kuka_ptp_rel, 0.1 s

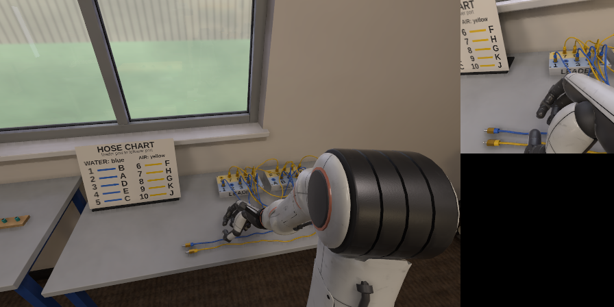R joints 14 9 139 83 39 -82, 526 75 88, 0 65 -76, 98 -16 -14, 11, tips 24 44 155, 25 91 157, 9 62 106, -15 57 93, -30 56 84. Torso joints 469. Base. Camera 28 140 774, 82 -15 -56, -18 -98 0

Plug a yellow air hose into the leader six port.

PTP_REL {A1 -3.14, A2 0.03, A3 0.79, A4 5.13, A5 -1.23, A6 -5.86}
